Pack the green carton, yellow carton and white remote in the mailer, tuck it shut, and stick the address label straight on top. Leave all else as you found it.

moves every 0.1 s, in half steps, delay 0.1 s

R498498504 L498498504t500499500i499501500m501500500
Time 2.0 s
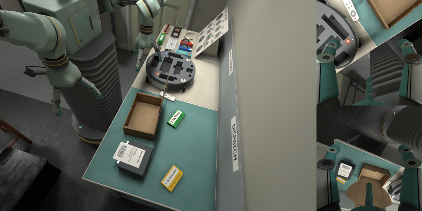C553 R437613338500600500536500593142t500418647i571541647m429541647e368538333 L497622412500600500464500407142t500582647i571459647m429459647e507571481

L501500512t500491500i492505500m508505500
L508506527t500488500i490506500m510506500
L515514545t500489500i490505500m510506500
L523520561t500492500i491505500m509505500
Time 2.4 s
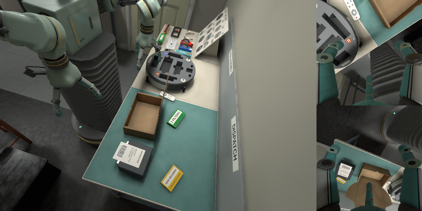C553 R437613338500600500536500593142t500418647i571541647m429541647e368538333 L497623414500600500464500407128t500572647i562464647m438464647e507572483

R500496504 L526524574t500494500i490505500m510506500
L528524576t500495500i491506500m509505500
L524522569t500495500i497502500m503502500
L519518557t500493500i497502500m503502500
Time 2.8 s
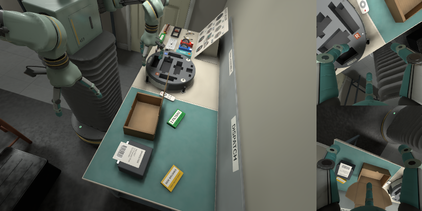C553 R437613338500600500536500593142t500418647i571541647m429541647e368538333 L502627427500600500464500407106t500564647i551470647m448470647e510575495

L512512539t500501500i495503500m505503500
Lt500489500i479512498m521512498
Lt500497500i499500500m501500500
Lt500492500i495503500m505503500
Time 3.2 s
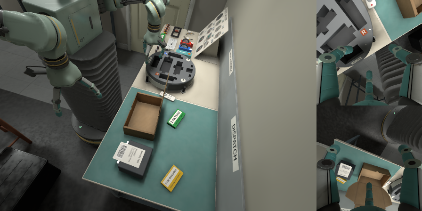C553 R437613338500600500536500593142t500418647i571541647m429541647e368538333 L505630433500600500464500407083t500556647i540477646m460477646e511577503

Lt500502499i510494500m490494500
hold
hold
Lt500501500
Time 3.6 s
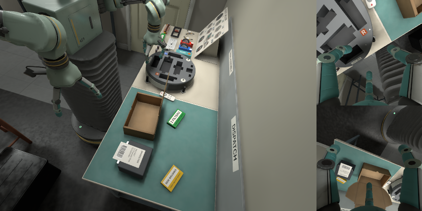C553 R437613338500600500536500593142t500418647i571541647m429541647e368538333 L505630433500600500464500407095t500556646i548472647m452472647e511577503

L498496506
L498494506
hold
hold
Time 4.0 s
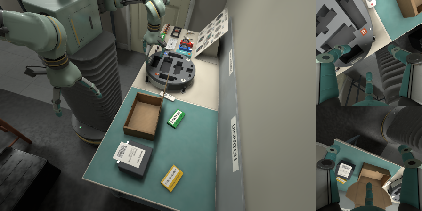C553 R437613338500600500536500593142t500418647i571541647m429541647e368538333 L505629433500600500464500407098t500557646i549472646m451472646e511576503

hold
hold
B507494504
B518485510
B530475518
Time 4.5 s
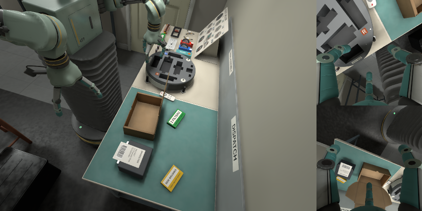C553 R438612338501600500536500593142t500418647i571541647m429541647e369538332 L505629433500600500464500407098t500557646i549472646m451472646e511576502

B538468522
B543465524
B541466523
B535472520
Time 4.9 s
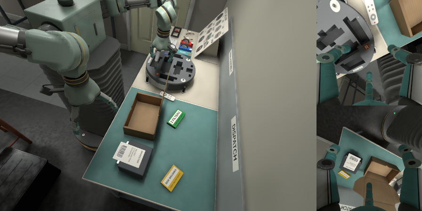C553 R458614321500600501530499595142t500418647i571541647m429541647e386538314 L518630420500600501470500404098t500557646i549472646m451472646e518576492

B524480514
hold
hold
hold
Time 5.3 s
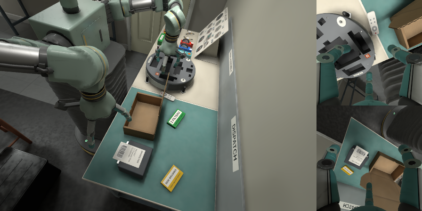C553 R467614313500600501526499596142t500418647i571541647m429541647e398538302 L525630415499600501474500404098t500557646i549472646m451472646e523576487

hold
hold
hold
hold
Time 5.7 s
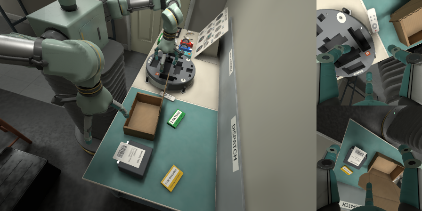C553 R466613315500600500527500596142t500418647i571541647m429541647e398538302 L523629417500600500474500404098t500557646i549472646m451472646e522576486

hold
hold
hold
hold
